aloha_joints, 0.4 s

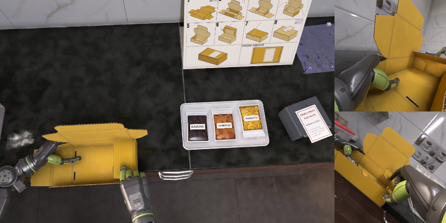R joints 18 27 -38 122 1 -51 33, 498 -53 926, 54 24 -81, 74 32 59, 32, tips 14 14 125, 14 79 126, 6 44 74, -10 40 66, -21 39 59. L joints 24 26 -18 71 112 -44 -38, 578 135 868, 14 -86 -49, -87 13 -48, 40, tips 25 -23 124, 20 -80 125, 4 -76 125, -13 -72 122, -27 -74 109. Torso joints 420. Base. Camera 404 -177 1842, 33 2 -94, 9 -100 1
[0.427, 0.447, -0.319, 1.240, 1.961, -0.760, -0.655, 0.42, 0.025, -0.023, 0.124, 0.020, -0.080, 0.125, 0.004, -0.076, 0.125, -0.013, -0.072, 0.122, -0.027, -0.074, 0.109, 0.314, 0.463, -0.656, 2.133, 0.016, -0.888, 0.567, 0.33, 0.014, 0.014, 0.125, 0.014, 0.079, 0.126, 0.006, 0.044, 0.074, -0.010, 0.040, 0.066, -0.021, 0.039, 0.059, 0.420, 0.000, 0.000, 0.000]

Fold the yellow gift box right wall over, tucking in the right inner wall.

[0.420, 0.435, -0.316, 1.225, 1.962, -0.763, -0.682, 0.48, 0.015, -0.016, 0.125, 0.021, -0.077, 0.125, 0.004, -0.076, 0.125, -0.013, -0.072, 0.122, -0.028, -0.074, 0.109, 0.557, 0.552, -0.742, 2.042, 0.456, -1.008, 0.423, 0.29, 0.016, 0.018, 0.123, 0.016, 0.076, 0.125, 0.006, 0.044, 0.074, -0.010, 0.041, 0.065, -0.021, 0.039, 0.060, 0.420, 0.000, 0.000, 0.000]
